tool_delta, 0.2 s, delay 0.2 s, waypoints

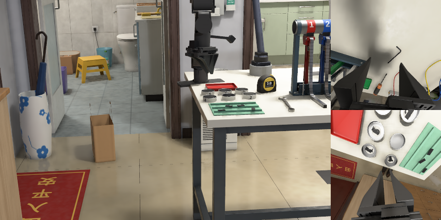R 154 349 1652, -5 100 -6, 62 -1 -78, 20. L 852 325 1844, 1 100 -1, 97 0 23, 75. Camera 457, -1 29 96, 100 3 0

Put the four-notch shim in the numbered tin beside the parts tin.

R506488485500500500499
